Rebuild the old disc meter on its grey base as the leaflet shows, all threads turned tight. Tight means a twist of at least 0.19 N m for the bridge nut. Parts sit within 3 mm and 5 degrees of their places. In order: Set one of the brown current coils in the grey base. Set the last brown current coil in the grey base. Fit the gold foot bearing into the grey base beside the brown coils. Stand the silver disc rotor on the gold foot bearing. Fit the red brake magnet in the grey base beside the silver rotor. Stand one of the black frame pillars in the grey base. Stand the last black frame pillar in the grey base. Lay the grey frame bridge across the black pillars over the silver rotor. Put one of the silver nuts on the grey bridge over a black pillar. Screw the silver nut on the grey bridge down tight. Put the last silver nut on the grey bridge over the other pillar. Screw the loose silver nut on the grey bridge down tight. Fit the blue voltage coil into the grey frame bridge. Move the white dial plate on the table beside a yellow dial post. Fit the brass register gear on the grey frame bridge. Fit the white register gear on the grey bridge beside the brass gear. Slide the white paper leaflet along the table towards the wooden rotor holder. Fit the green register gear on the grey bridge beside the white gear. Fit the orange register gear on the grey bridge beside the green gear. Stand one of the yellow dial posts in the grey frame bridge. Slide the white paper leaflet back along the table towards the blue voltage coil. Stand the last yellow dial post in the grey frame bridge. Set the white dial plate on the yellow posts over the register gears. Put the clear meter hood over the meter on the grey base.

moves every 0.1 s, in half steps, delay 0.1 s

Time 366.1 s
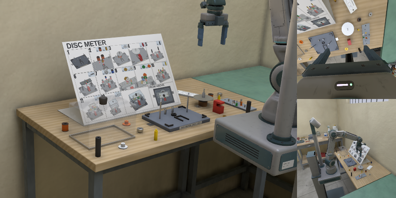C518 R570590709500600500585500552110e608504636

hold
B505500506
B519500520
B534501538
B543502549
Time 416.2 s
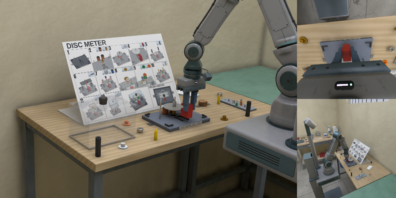C518 R546646654499600499423499436026e594514644

hold
hold
hold
R501498502502500499500
R503502503502498499500
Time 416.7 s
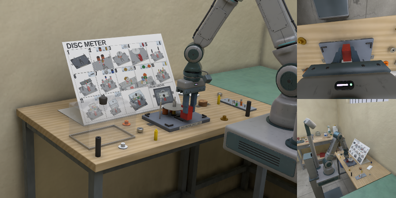C518 R546646654499600500423499436026e594514644

R503504503
R501506502
R500506500
R500506500e489502493
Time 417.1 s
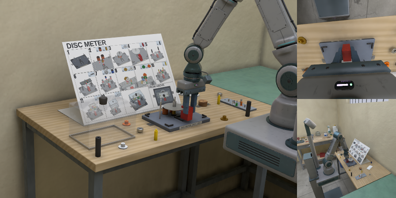C518 R546648654500600500424500436026e593515644

R498504501e489502493
R497502503e493502498
R495502507503500500500e497504503
R495500509e498504504
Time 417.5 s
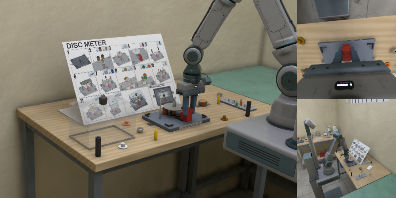C518 R546649655500600500424500435026e591516644

R494500508e497504505
R494498508e497504505
R492498509e497504505
R492498509e498504504
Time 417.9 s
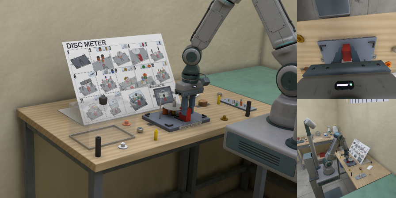C518 R544649657500600501424501435026e591516645

R492498509e498504504
R495498509e498504504
R494498508e498504504
R495498507e497504503
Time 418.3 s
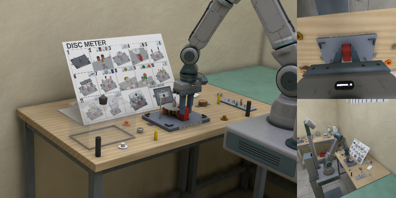C518 R543649658500600501424501435026e590517646

R497500505e497504503
R497500503e497502503
R498500501e498502501
Re499502498
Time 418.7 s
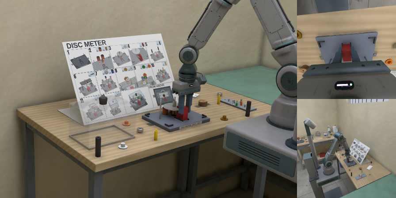C518 R542649659500600501424501435026e590517647

hold
hold
R500502500500500500510
R500502500500500500506
R500498500
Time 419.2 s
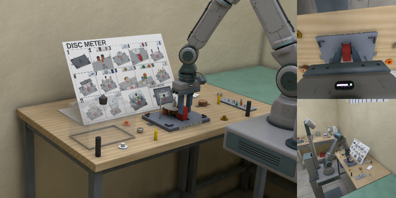C518 R542649659500600501424501435036e590518647

R500486500498500501500
R500470500
R499448498
R495428494
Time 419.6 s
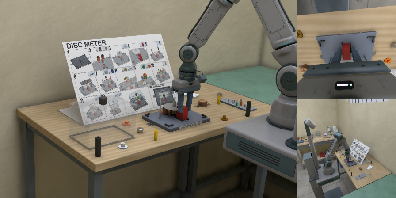C518 R542645659500600500424500435032e594515645

R482420479500504500500
R468426464500508500500
R451442444500512500500
R437456428500516500500
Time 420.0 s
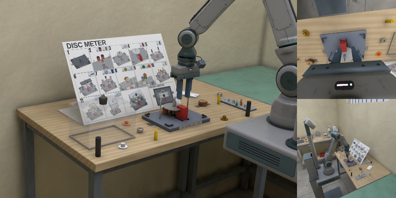C518 R537630654499600501421500438032e599510637

R428470420500518500500
R425480417499520498500
R425490417499520498500e450516474
R425494417500520500500
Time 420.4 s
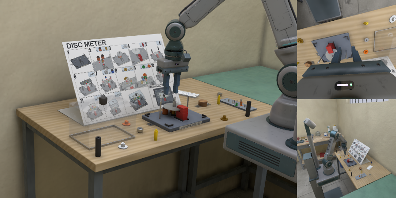C518 R523624638500600500414500449032e591512632

R425498414500520500500
R425500417498520501504
R425502417498520501500
R425502417500518500500
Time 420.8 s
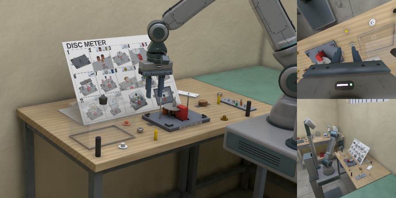C518 R507624620500600500407500462036e579518627

R424502415500518500500
R424504415498520501500
R425504417500520503500
R425506417500520500500
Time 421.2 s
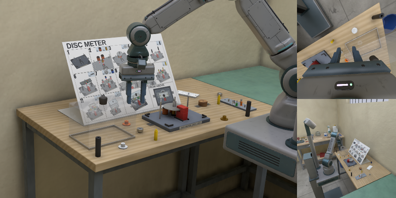C518 R492624603500600500403500476036e567527619

R424512415500520500500
R425520417500520500500
R432530424500516503500
R441540432500512503500
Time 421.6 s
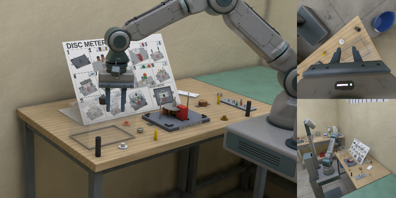C518 R476627585501600500401501490036e554541609

R456552451498508501500
R472560469500506500500
R487552487
R496534495
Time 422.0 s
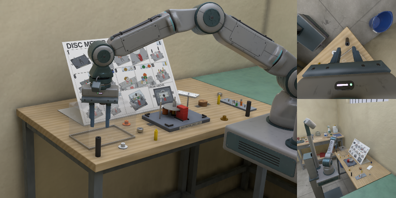C518 R468638576500600500400500495036e547553603

R500516500
hold
hold
hold
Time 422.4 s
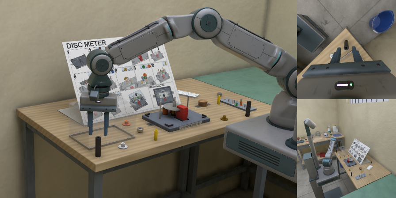C518 R468641576500600500400500495036e547554603

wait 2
R502510499
R502520499
R502532499
R500536500
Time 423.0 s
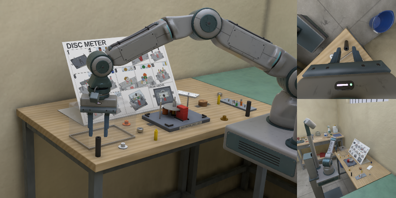C518 R468644576500600500400500495036e546555603

R502532499
R500520500
R500510500498500501500e501502494
hold
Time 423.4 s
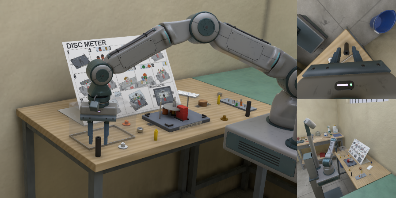C518 R468650576500600500400500495036e545557602

hold
R501498502
R501500502500500500477
hold
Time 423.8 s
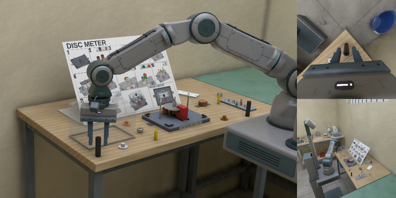C518 R468650576500600499400500495036e545557602

hold
hold
R500496500
R500484500
R501466502500502500500
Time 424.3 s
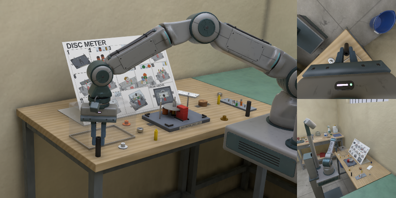C518 R468650576500600500400500495016e545557602

R501442504500506500500
R505420509500514500500
R514404520499530498500
R523398533499544498500
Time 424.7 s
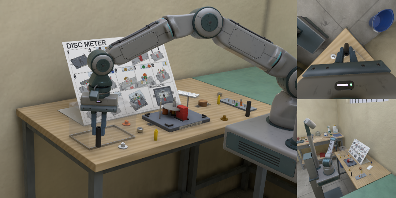C518 R469637577500600499400500502016e549549603

R532408551500554500500
R544422565500560500500
R553442579499564498500
R560456588499564498500
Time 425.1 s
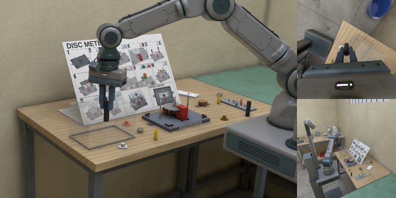C518 R476619588499600499409499541016e560533609

R563472591500562497500
R564480592502562499500
R561488595500562500500
R561492598500562500500
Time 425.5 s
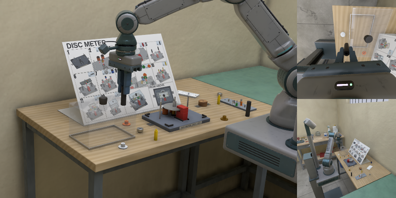C518 R489613607499600499436500577016e572522614

R559494599502562499500
R556494599502562499500
R555496600500562497500
R555498603499562498500
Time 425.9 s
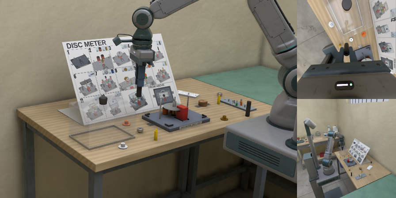C518 R501612627499600500475500597016e581516619

R553500601500562500500e524484514
R554504599502560499500
R551512593502550499500
R546524584500540497500
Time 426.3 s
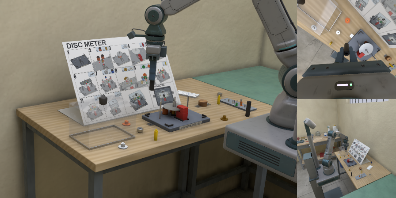C518 R512613647500600500518500598016e586513623

R536536561499524498500
R522544536500512500500
R511542517
R504532505
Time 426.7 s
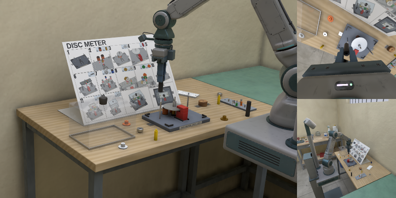C518 R518620659500600499534500594016e584515626

R500518500500500500500
hold
hold
hold
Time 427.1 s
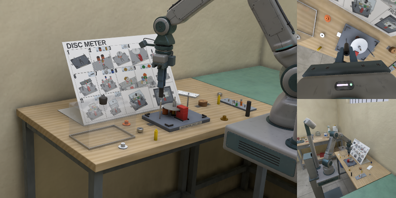C518 R518624659500600499534500594016e583515627

R502500499
R503502497
R502504496
R500508497
R500510500
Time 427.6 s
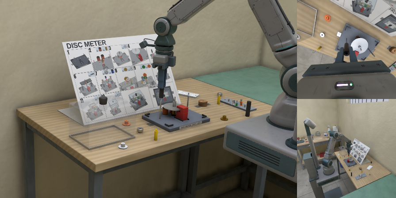C518 R519625658500600500534500594016e583515626

R501512502
R501510502
R500510500
R500510500
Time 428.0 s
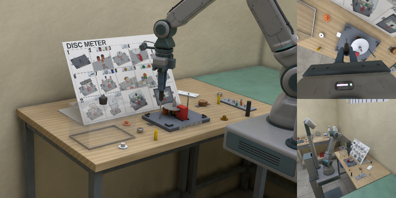C518 R519627659500600499534500594016e582516627

R500512500
R500510500
hold
hold
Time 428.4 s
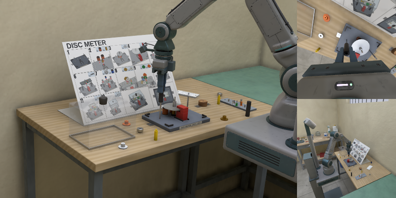C518 R518629658500600499534500594016e581517627

hold
R503512500
R503526500
R503542500
R501552502
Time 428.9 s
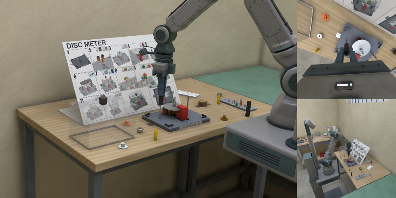C518 R519634658500600499534500594016e579518628

R501556502
R500554500
R500542500
R502528499
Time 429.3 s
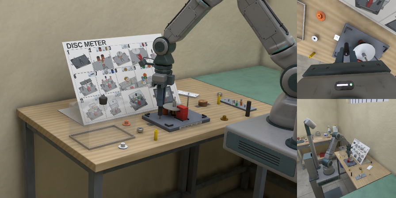C518 R519644658500600499534501594016e573523630

R501514502
hold
hold
hold
R502500499500502500510
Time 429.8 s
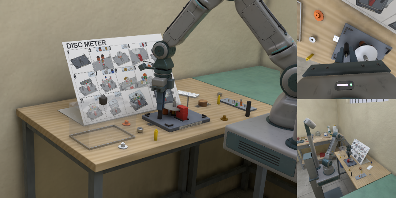C518 R519646658500600499534501594016e572524631

R502500499500502500508
hold
hold
R498492501
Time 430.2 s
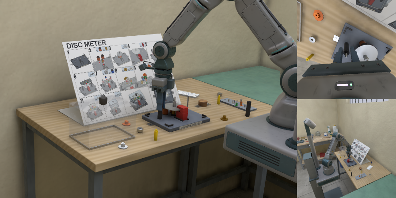C518 R519646658500600499535501594024e572524631

R498478501503500500500
R501458502
R506438501
R518432506499502498500
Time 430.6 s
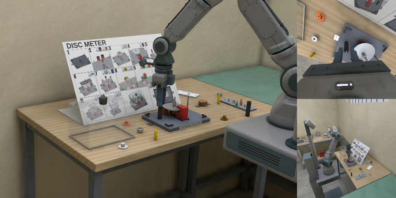C518 R519638659500600501535499594024e576520629

R536436512499504498500
R559448521499508496500
R582460530498512494500
R599474534498516494500
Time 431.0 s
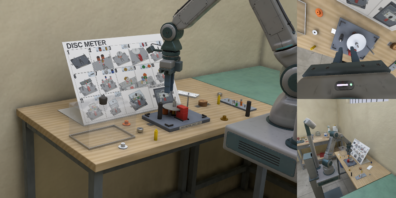C518 R530627662502600500540499592024e587513628

R606484537498518494500
R608490535496518493500
R606494537496518493500
R606498537496518493500
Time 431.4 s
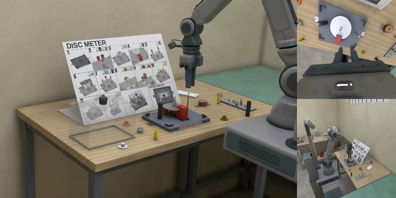C518 R552625670506600497551499586024e599508629

R606498537495518494500
R606500537495518494512
R606502537496518493500
R605502535496518493500e524496506
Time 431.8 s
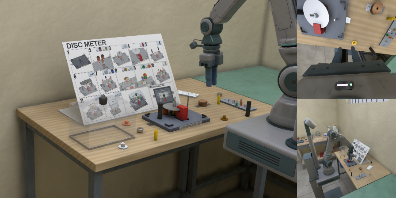C518 R574625678510599493562500579036e606506631

R606502537495518494500e518498509
R606506537495518494500
R605512538496516495500
R599522535496516495500
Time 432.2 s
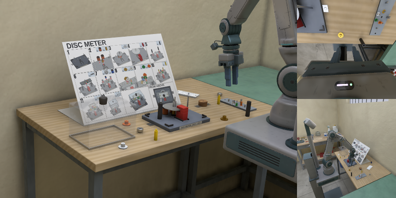C518 R596626685512599488571500570036e610506634

R591532531498514494500
R573544525498510494500
R550554516497506497500
R526552509499504498500
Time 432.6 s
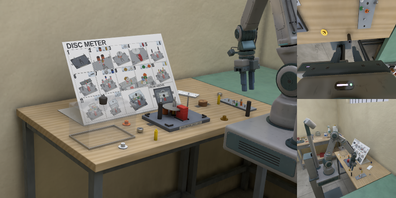C518 R611635690513598484576500565036e607510644

R511540504
R503524500
hold
hold
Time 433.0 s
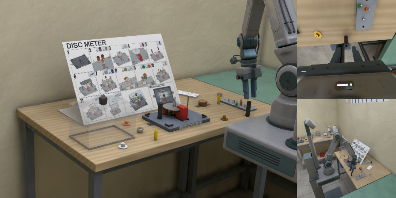C518 R613641691514598484577499564036e605512648

hold
R498510501
R498522501
R498534501
R498538501
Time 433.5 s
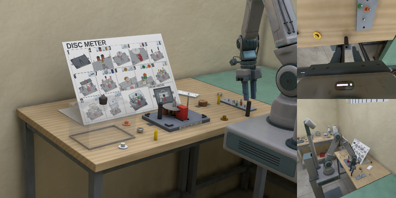C518 R612643691514598484577499564036e603514651

R500532500
R501522502501500502500
R500510500
R500504500
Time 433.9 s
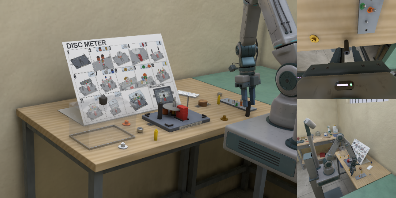C518 R612649691513598485577500564036e601517655

hold
hold
R500498500500500500477
hold
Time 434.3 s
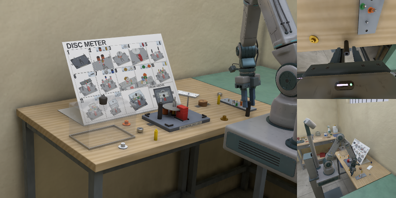C518 R612650691513598485577500564025e601517655

R500500500
hold
R500498500
R500486500500500500496
R500468500
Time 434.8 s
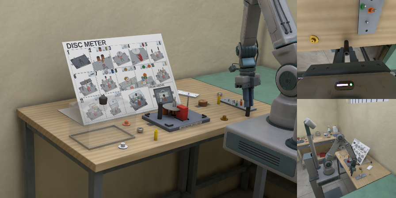C518 R612649691513598485577500564016e602516655

R493444498
R483424498
R462416495
R441420492497500500500
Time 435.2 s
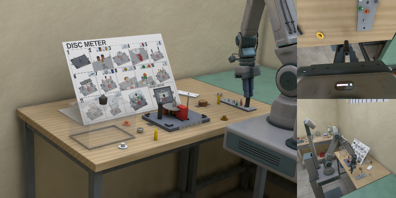C518 R609635691513598485577500564016e607510643

R420434489
R406448487
R396460485
R393466485
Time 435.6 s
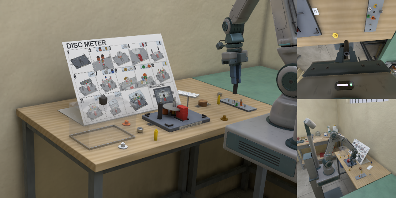C518 R590623688514598484577500564016e607507636

R392470486
R392474486
R391476484
R391480484e454516494
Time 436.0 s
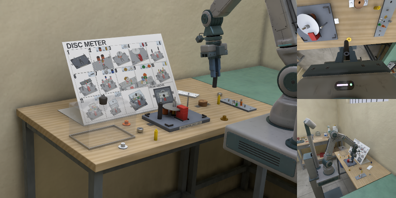C518 R568617685514598484577500564016e600509635

R399490485e449520495
R412502488
R437520493500498500500
R459534495
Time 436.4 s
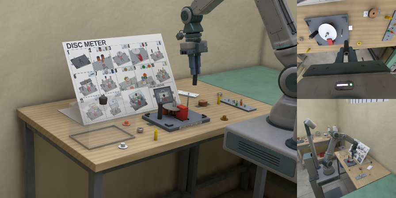C518 R550617682514598484576500564016e590514635

R482536497
R494528499
R501516502
hold
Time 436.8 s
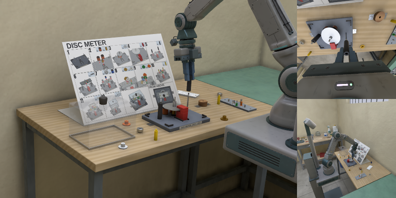C518 R547623682514598484576500565016e586516636

hold
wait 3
R502502499
R502504499
R502508499
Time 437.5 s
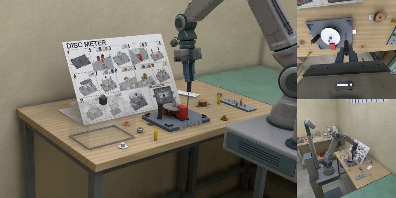C518 R547623682514598484576500565016e586516636

R502510499
R500510500
R500510500
R500512500
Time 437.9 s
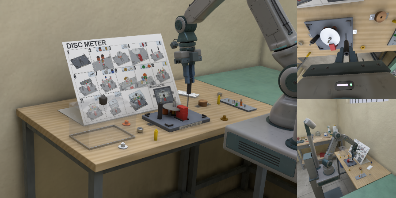C518 R547626682514598484576500565016e585517637

R500512500
R500512500
R500510500
R500506500
